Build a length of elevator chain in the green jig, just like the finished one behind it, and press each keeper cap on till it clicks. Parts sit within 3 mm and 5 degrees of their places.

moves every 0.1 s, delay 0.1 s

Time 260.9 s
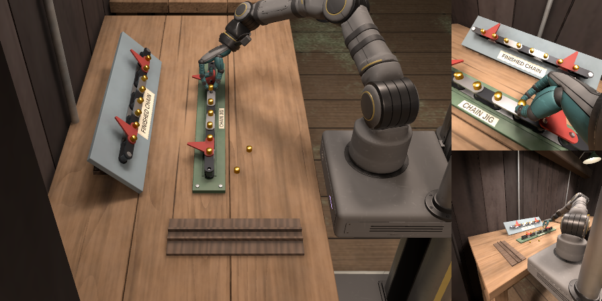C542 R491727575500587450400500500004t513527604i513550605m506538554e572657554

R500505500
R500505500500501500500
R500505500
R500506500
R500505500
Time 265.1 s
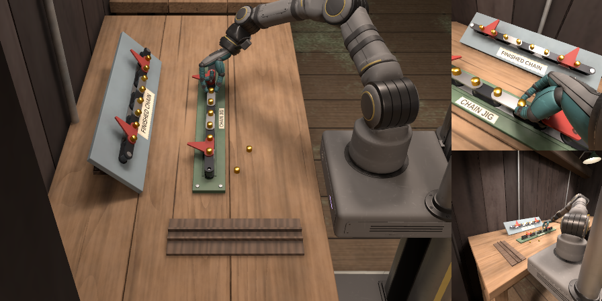C542 R491730575500587450400500500008t513524605i514553606m506537556e572659555

hold
Ri499502500
Rm500500504
R500495498500499500500m500500502
R500485497501498500500m500500502
R502478488503495500500i500500499m500500502
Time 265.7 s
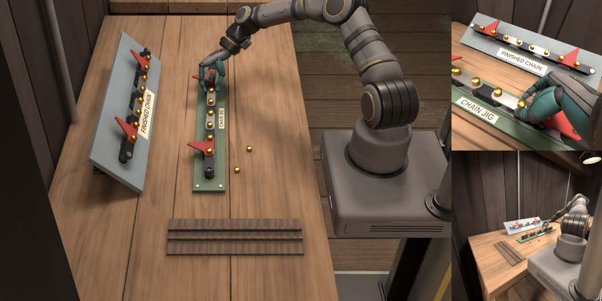C542 R491729575500587450400500500012t512522604i513557606m506537560e572658555

R505476473507489501500
R510482455510484501500t500498500i500502500
R513489440513481502500
R516495431513479502500i500501500
R517498426514479503500
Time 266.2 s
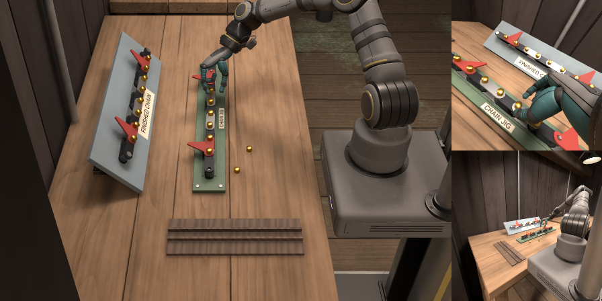C542 R494723561506592461401500483014t512521604i513559606m506537562e575648550

R518499425513478504500e515468474
R518499424513478505500e515471473
R519502425512478505500e513475474
R519506425512479506500e510479476
R519514427512479507500
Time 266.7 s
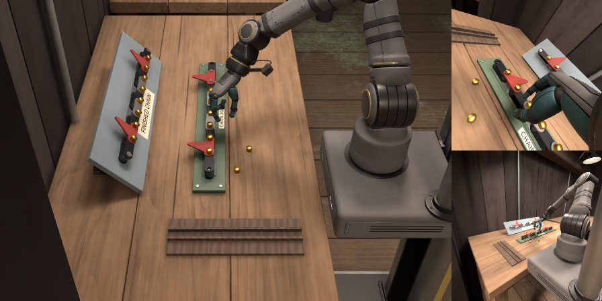C542 R502723528508598484412500452015t512520604i513558605m506537562e582632537

R518524431511479508500
R515529442510480507500
R511527457508483506500
R507518473505488505500
R503510486
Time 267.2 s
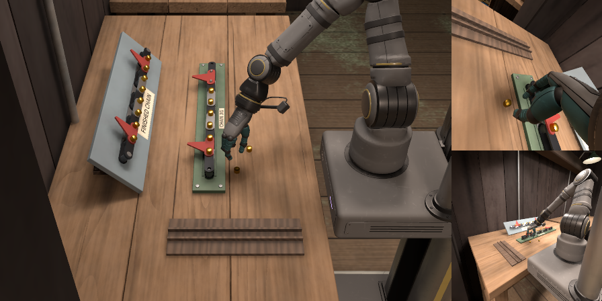C542 R508732508502600498427500432015t512520604i513558605m506537562e581631535

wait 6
R499499501
hold
hold
R500500501
hold
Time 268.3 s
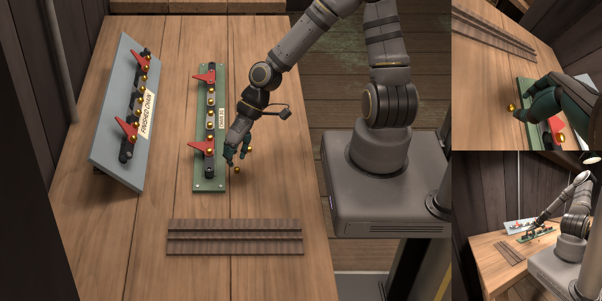C542 R508734505500600499429499429015t512520604i513558605m506537562e580633537

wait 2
R500509500501500500500
R500517500
R500521499
R499518500t501501500i500499500
R499513500t500505499i500497499
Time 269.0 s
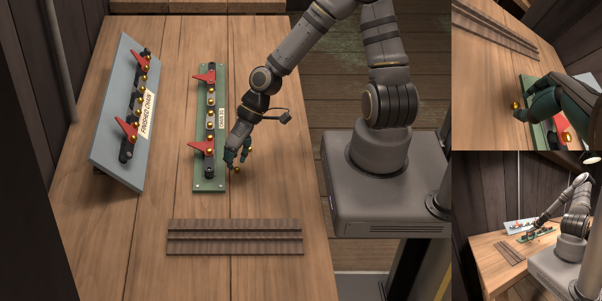C542 R508738505500600500429500429015t512520604i513558605m506537562e578635539

Rt500501500i500499500
R500504500t500503500i500498500
Rt501505499i501495499m500500497
Rt500499500i500500501m499500500
Rt500501500i500500501
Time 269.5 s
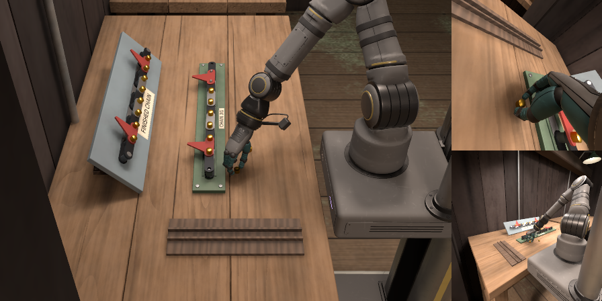C542 R508741505500600500429500429009t513524604i513555605m506537561e576637541

Rt500502501i500498501m500500502
Ri500494500
Rt500504500i500493499
Rt499505500i500493500
Rt500503499i500497499
